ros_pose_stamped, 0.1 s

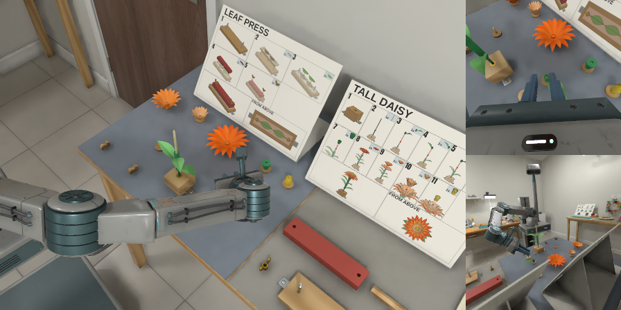R 609 -294 880, 32 69 -65, 91 -42 0, 20. Camera 174 -798 1793, 41 47 -78, 76 -65 0
pose: {position: {x: 0.6093, y: -0.2938, z: 0.8801}, orientation: {x: -0.766, y: -0.487, z: -0.354, w: 0.227}}
gripper: {position: 0.0204}

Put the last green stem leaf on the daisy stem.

pose: {position: {x: 0.6136, y: -0.3000, z: 0.8689}, orientation: {x: -0.761, y: -0.495, z: -0.351, w: 0.229}}
